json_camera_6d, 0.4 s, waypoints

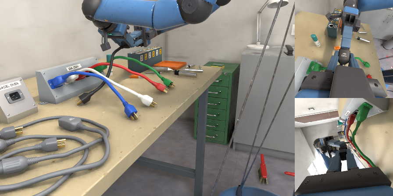R -64 -225 1079, -44 45 -77, 10 88 46, 20. L -82 -213 1044, 38 31 87, 89 13 -43, 34. Camera 291, -1 -95 -31
{"right": {"position": [-0.064, -0.225, 1.079], "rotation": [-0.892, -0.128, 0.434, 0.097, 0.883, 0.460], "gripper": 0.020}, "left": {"position": [-0.082, -0.213, 1.044], "rotation": [0.248, -0.942, 0.226, 0.892, 0.131, -0.432], "gripper": 0.034}}

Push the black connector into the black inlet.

{"right": {"position": [-0.064, -0.225, 1.078], "rotation": [-0.896, -0.125, 0.427, 0.096, 0.883, 0.460], "gripper": 0.046}, "left": {"position": [-0.082, -0.213, 1.044], "rotation": [0.247, -0.943, 0.225, 0.893, 0.131, -0.432], "gripper": 0.000}}
